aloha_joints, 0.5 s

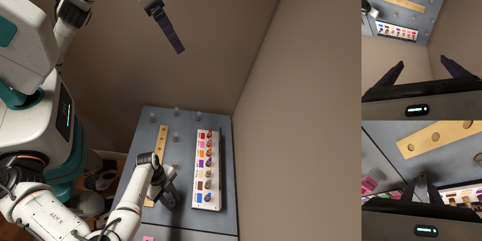R joints 109 49 -126 120 -112 78 -54, 450 -305 38, 26 -33 -91, 78 62 0, 38. L joints 139 -3 -85 35 98 -108 40, 533 39 550, 50 0 -87, 0 100 0, 128. Torso joints 317. Base. Camera 383 -514 858, 21 58 -79, 96 -28 5
[2.430, -0.046, -1.487, 0.614, 1.716, -1.878, 0.699, 1.00, 1.897, 0.849, -2.204, 2.091, -1.952, 1.369, -0.949, 0.30, 0.317, 0.000, 0.000, 0.000]

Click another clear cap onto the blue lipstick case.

[2.429, -0.046, -1.487, 0.614, 1.716, -1.878, 0.699, 1.00, 1.898, 0.850, -2.204, 2.091, -1.951, 1.370, -0.950, 0.00, 0.317, 0.000, 0.000, 0.000]
